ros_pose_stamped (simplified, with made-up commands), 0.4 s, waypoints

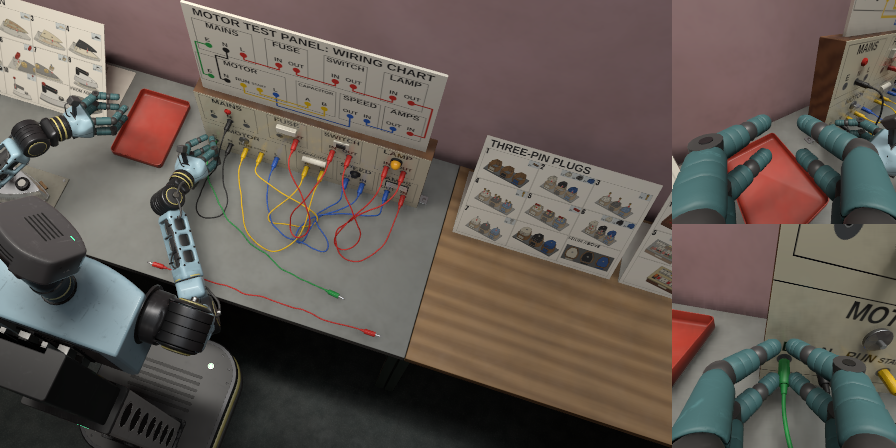R 598 -21 68, 95 -6 -29, 0 -98 21, 3, tips 18 -10 131, 19 9 131, -19 11 131, -19 -11 131. L 551 180 211, 78 -55 -29, -57 -82 -1, 23, tips 19 19 131, 19 -19 131, -19 -20 131, -19 20 131. Base. Camera -167 -596 1682, 38 10 -92, 32 -95 2
right_pose: {position: {x: 0.5977, y: -0.0214, z: 0.0678}, orientation: {x: 0.801, y: 0.063, z: 0.589, w: 0.082}}
right_gripper: {position: 0.0031}
right_thumb: {thumb_x: 0.0185, thumb_y: -0.0099, thumb_z: 0.1308}
right_index: {index_x: 0.0186, index_y: 0.0094, index_z: 0.1309}
right_middle: {middle_x: -0.0186, middle_y: 0.0110, middle_z: 0.1313}
right_ring: {ring_x: -0.0186, ring_y: -0.0113, ring_z: 0.1315}
left_pose: {position: {x: 0.5507, y: 0.1796, z: 0.2108}, orientation: {x: 0.767, y: -0.243, z: 0.567, w: 0.176}}
left_gripper: {position: 0.0225}
left_thumb: {thumb_x: 0.0186, thumb_y: 0.0194, thumb_z: 0.1312}
left_index: {index_x: 0.0186, index_y: -0.0193, index_z: 0.1311}
left_middle: {middle_x: -0.0186, middle_y: -0.0196, middle_z: 0.1310}
left_ring: {ring_x: -0.0186, ring_y: 0.0196, ring_z: 0.1313}
base: {forward: 0.0000, left: 0.0000, turn_left: 0.000}

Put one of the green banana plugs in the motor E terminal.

right_pose: {position: {x: 0.6085, y: -0.0226, z: 0.0666}, orientation: {x: 0.799, y: 0.063, z: 0.592, w: 0.082}}
right_gripper: {position: 0.0027}
right_thumb: {thumb_x: 0.0185, thumb_y: -0.0090, thumb_z: 0.1305}
right_index: {index_x: 0.0186, index_y: 0.0087, index_z: 0.1306}
right_middle: {middle_x: -0.0186, middle_y: -0.0148, middle_z: 0.1182}
right_ring: {ring_x: -0.0186, ring_y: 0.0148, ring_z: 0.1184}
left_pose: {position: {x: 0.5519, y: 0.1796, z: 0.2102}, orientation: {x: 0.767, y: -0.243, z: 0.566, w: 0.176}}
left_gripper: {position: 0.0227}
left_thumb: {thumb_x: 0.0186, thumb_y: 0.0194, thumb_z: 0.1318}
left_index: {index_x: 0.0186, index_y: -0.0191, index_z: 0.1312}
left_middle: {middle_x: -0.0186, middle_y: -0.0195, middle_z: 0.1315}
left_ring: {ring_x: -0.0186, ring_y: 0.0192, ring_z: 0.1314}
base: {forward: 0.0001, left: 0.0001, turn_left: 0.000}
